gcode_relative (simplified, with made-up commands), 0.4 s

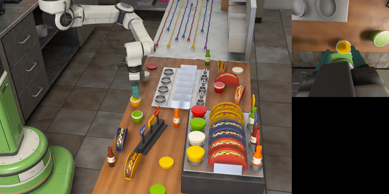R 661 -95 894, 0 0 -100, 0 -100 0, 61. Base. Camera 725 -1620 1917, -1 82 -57, 100 -2 -4

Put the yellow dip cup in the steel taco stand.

G91 G1 X-2.0 Y-4.6 Z-2.6
